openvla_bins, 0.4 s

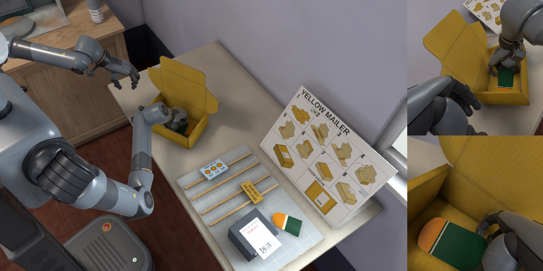R -114 -41 1469, 1 59 81, 62 -64 46, 30, tips 17 14 110, 27 77 110, 6 44 65, -13 42 58. L -309 -200 1401, 1 58 81, -99 14 -9, 36, tips 16 -20 123, 26 -73 124, 6 -73 124, -15 -73 121. Base. Camera 2019, 0 -59 -81

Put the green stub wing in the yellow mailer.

128 126 126 128 129 130 115 127 117 139 129 139 140 128 128 133 128 127 134 128 128 128 128 128 128 96 128 128 128 128 128 128 128 128 128 128 128 128 128 128 128
